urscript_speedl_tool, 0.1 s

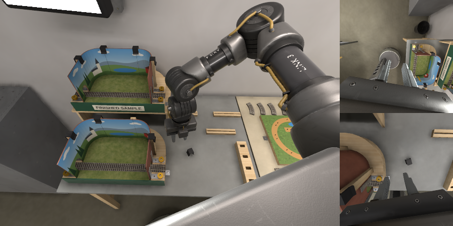R 39 598 336, 0 100 0, 98 0 22, 38. L -472 272 51, 0 100 0, 26 -1 97, 31. Base. Head -20 52. Camera 769, 0 79 62, 100 0 0

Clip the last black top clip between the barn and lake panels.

speedl(in_tool([-0.011, 0.120, 0.213, -0.05, -0.03, -0.30]), a=5) # right
rq_move(168) # right
speedl(in_tool([0.000, 0.000, 0.000, 0.00, 0.00, 0.00]), a=5) # left
rq_move(182) # left
set_base([0.000, 0.000, 0.00])
set_head([0.00, 0.00])
